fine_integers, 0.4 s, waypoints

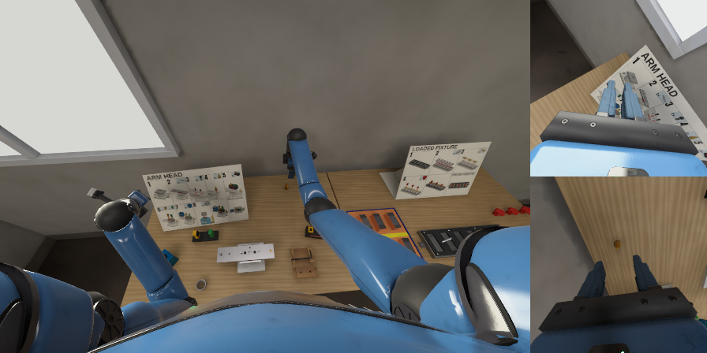R 652 -172 164, 0 0 -100, -100 7 0, 50. L 451 433 293, 61 36 -71, 68 -69 24, 15. Base. Camera 103 -5 863, 60 -4 -80, -7 -100 0
65153,-17190,16365,21422,-22949,50,5026,45131,43322,29289,-25737,-11995,-11659,1549,0,0,0

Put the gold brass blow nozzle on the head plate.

65411,-17091,8608,21405,-22982,78,5026,45225,43349,22855,-25733,-11992,-11666,1549,11,0,0
